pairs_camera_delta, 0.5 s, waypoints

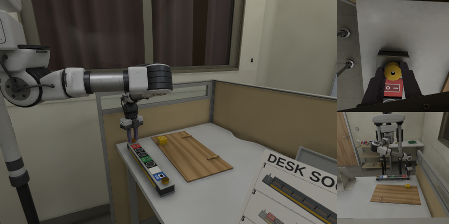R -186 143 968, 1 96 29, 71 -21 67, 26. Base. Camera 480, -1 -96 -29

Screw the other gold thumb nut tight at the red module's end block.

position x=+0 y=+2 z=+0 rotation rx=+0.7 ry=+58.9 rz=+18.1 grip=-9 | base forward=+0 left=+0 turn_left=+0.0
